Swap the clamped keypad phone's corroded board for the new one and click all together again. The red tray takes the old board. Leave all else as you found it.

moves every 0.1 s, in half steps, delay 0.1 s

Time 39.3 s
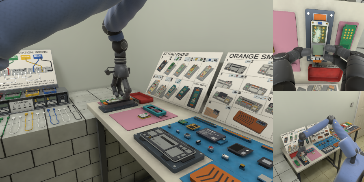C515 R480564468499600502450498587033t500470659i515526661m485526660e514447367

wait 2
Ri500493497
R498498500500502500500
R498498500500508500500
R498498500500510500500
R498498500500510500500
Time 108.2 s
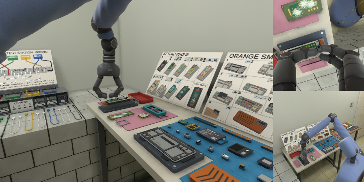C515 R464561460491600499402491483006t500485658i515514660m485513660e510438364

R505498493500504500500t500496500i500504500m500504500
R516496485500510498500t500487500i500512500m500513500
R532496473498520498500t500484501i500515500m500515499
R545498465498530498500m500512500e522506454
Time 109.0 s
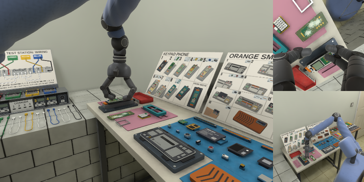C515 R482561446493600501404493528037t500469659i515529660m485529660e518440346

R571498447497566494500e527516433
R571498447497566494500e523516436
R571500445497562494500e521518436
R571502445497558494500e519522440
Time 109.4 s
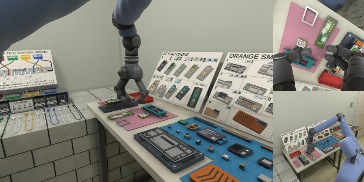C515 R498561435497600502428497569037t500470658i515529660m485529660e523443331

R556516457497546496500e518524459
R540530470497534496500e515526478
R520534485497520496500e511524494
R503526495498508498500e509520505
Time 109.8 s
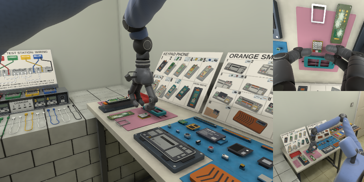C515 R507567428499600500449499586037t500470658i515529660m485529660e526448325

R498516500e507514505
R498510500e506510501
R498504500e504506499
R496500501
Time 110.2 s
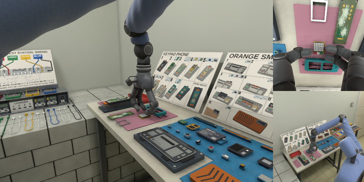C515 R507570428499600500449500586037t500470658i515529660m485529660e527450326

hold
hold
R496506501
R496514501502500500500
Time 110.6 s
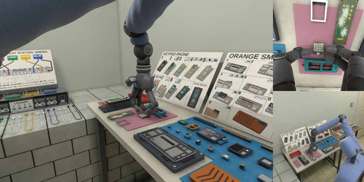C515 R507570428500600500449500586037t500470658i515529660m485529660e527450326

R496516501
R498512498
R498508500
R498506500
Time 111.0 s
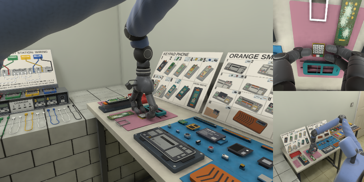C515 R507574428500600501449499586037t500470658i515529660m485529660e528452327

hold
hold
hold
Rt500505500i500495500m500495500
hold
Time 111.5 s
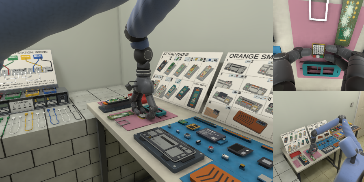C515 R507574428500600501449499586036t500470658i515529660m485528660e528452327

Rt500505500m500495500
Ri500495500m500495500
Rt500500499i500499499m500498499
Rt500501499i500498499
R498498500m500498498
R498494500t500503499i500497499m500497499
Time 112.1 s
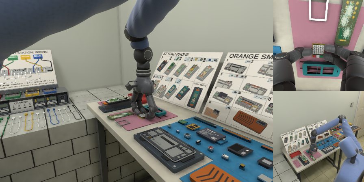C515 R507574428500600501449499586030t500472658i515525660m485525660e528452327

R496488501
R496480499
R494468503
R487456510500500498500e487474506
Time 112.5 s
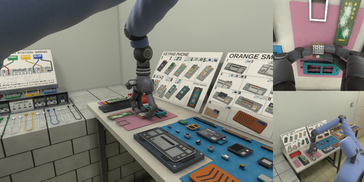C515 R507572428500600501449499586030t500472659i515525660m485525660e527451326

R473448524
R455450539498500498500
R441464553498500498500
R428480563497500496500e476482580
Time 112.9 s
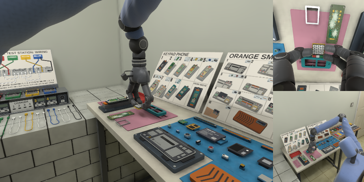C515 R501562434501600500449500586030t500472659i515525660m485525660e523444334

R423492566e472486587
R421496568499500496500e473490589
R425496568e472496587
R427498563500500498500e470498583
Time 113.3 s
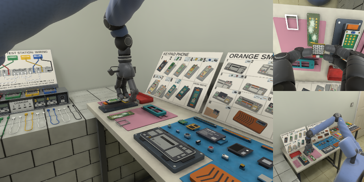C515 R485560448504600499450503586030t500472659i515525660m485525660e516441354

R434500556e470500573
R445498549502500498500
R459498536
R473502522
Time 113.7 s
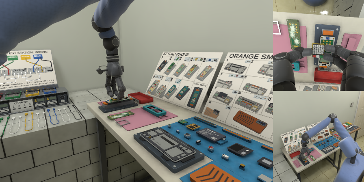C515 R473561459505600499450504586030t500472659i515525660m485525660e510440367

R486504512
R493506505
R496504501
hold
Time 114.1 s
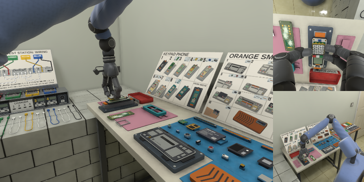C515 R470562462505600499450503586030t500472659i515525660m485525660e510441369

hold
R498498500
hold
R498500500500502500500
R496504501
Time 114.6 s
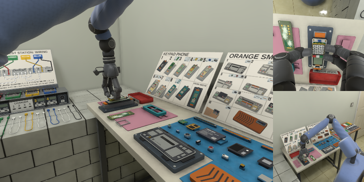C515 R470563462505600499450503587030t500472659i515525660m485525660e510441369

R496508503500502500500
R498508502
R496504501
R494500501
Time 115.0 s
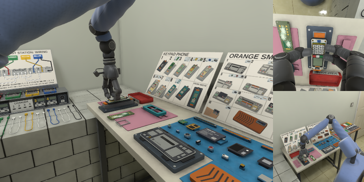C515 R470564462505600499451503587030t500472659i515525660m485525660e510443370

R494500501500500502500
R496500501501500508500
R498500500501500510500
hold
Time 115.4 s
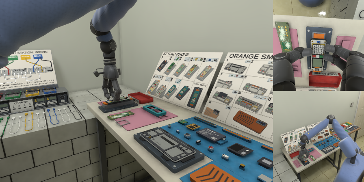C515 R470565462500600500451500587030t500472659i515525660m485525660e513445368

R498498500
hold
hold
hold
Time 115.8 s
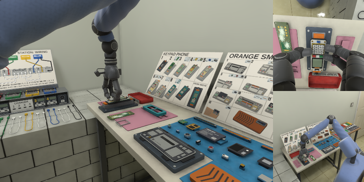C515 R470565462500600500451500587030t500472659i515525660m485525660e513445368

Ri500499499
Rt500502500i500499500m500499500
Rt500499500i500501500m500501500
Rt500498500i500502500m500502500
Rt500496500i500503500m500503500
Rt500495500i500506500m500506500
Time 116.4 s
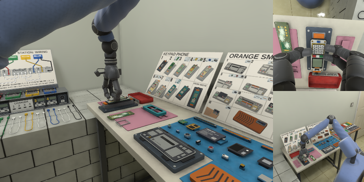C515 R470565462500600500451500587032t500471659i515526660m485525660e513445368

Rm500507500
Rm500506500
Rm500503500
Rt500501500m500500499
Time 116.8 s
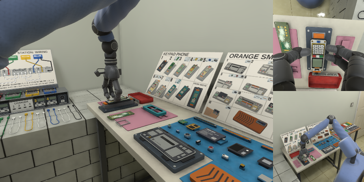C515 R470565462500600500451500587042t500467659i515531660m485532660e513445368

Rt500501500m500499500
hold
Rm500499500
R498496500
R498492500
R498488500
R496484499
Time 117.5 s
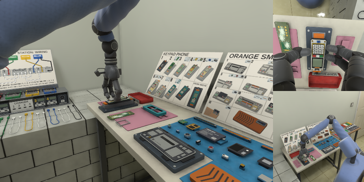C515 R470564462500600500451500587041t500468659i515531660m485531660e513444367

R496484499
R498486500
hold
hold
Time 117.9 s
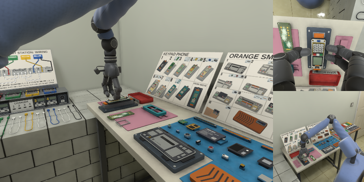C515 R470561462500600500451500587041t500468659i515531660m485531660e512443367

hold
R500496488e504498487
R504494475e510496474
R512494456e520498455
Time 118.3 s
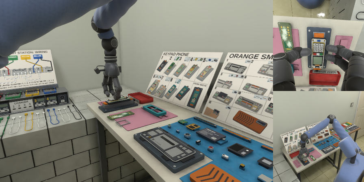C515 R470561460500600500451500587041t500468659i515531660m485531660e513442364

R517498437e527502437
R524500416500500500500e534504416
R528498403500498500500e536504402
R531496396500498500500e535506392
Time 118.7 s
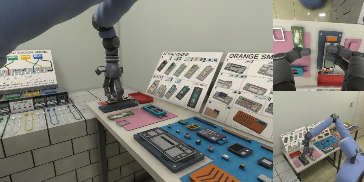C515 R476561443500600501450499587041t500468659i515531660m485531660e519442347

R531498394500498500500e530510388
R529500395e528512387
R527504399e523514394
R522518420498500500500e520522418
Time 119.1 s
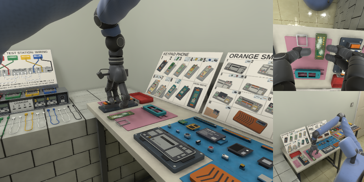C515 R482562421500600502450498586041t500468659i515531660m485531660e524444324

R516534443e520530444
R508538471e515528478
R502532490e512522496
R496518499e507514505
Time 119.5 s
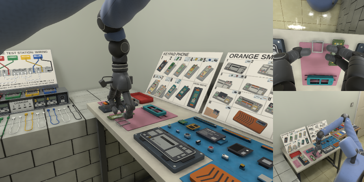C515 R485568413499600502450498586041t500468659i515531660m485531660e527449317

R496510501e506510501
hold
hold
hold
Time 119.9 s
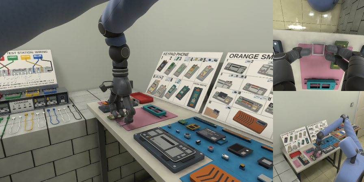C515 R485571413499600502450498586041t500468659i515531660m485531660e528450318

R498504500
R498512500
R498514500
R498510500
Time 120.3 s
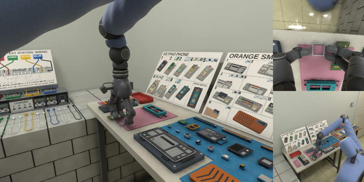C515 R485573413499600501449498586041t500468659i515531660m485531660e528452319

R498506500
R498504500
hold
hold
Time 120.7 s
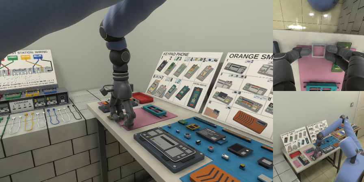C515 R485574413499600501449498586041t500468659i515531660m485531660e529452319

hold
Rt500505500i500495500m500495500
hold
Rt500505500i500495500m500495500
Rt500503500i500495500m500495500
Rt500500499i500498499m500499499
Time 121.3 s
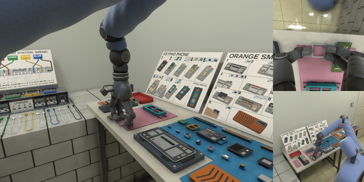C515 R485574413499600501449498586033t500471660i515527661m485527661e529452319

Rt500503497i500496498m500497498
Rt500506496i500495497m500495497
hold
R496496499t500508497i500494498m500494498
R496492499
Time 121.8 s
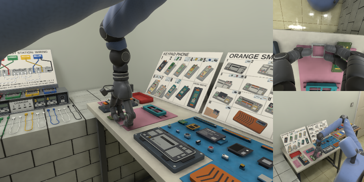C515 R485574413499600501449498586034t500470659i515527660m485527660e529452319

R498486500
R498478502
R497466507
R494452517e490474498
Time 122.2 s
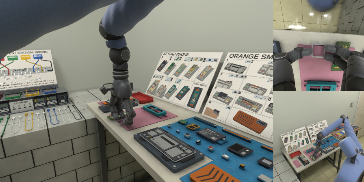C515 R485571413499600501450498586034t500471659i515527660m485527660e528450318

R494448539e485470520
R492454568e483472549
R491466590e483480575
R489482603e485490589
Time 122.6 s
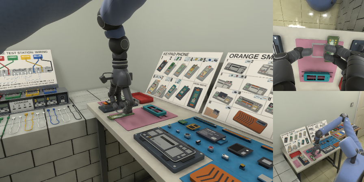C515 R484562423499600501449498586034t500471659i515527660m485527660e524444329

R487494605e485500593
R488498607e482504594
R489498605502500500500e479504590
R489498603e477506588
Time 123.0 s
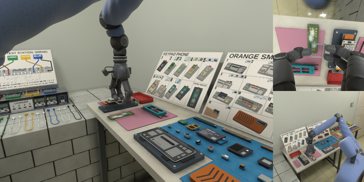C515 R482561445499600501449499586034t500471659i515527660m485527660e519443350

R489498593e477508578
R489500578e479508566
R493500560
R495502537
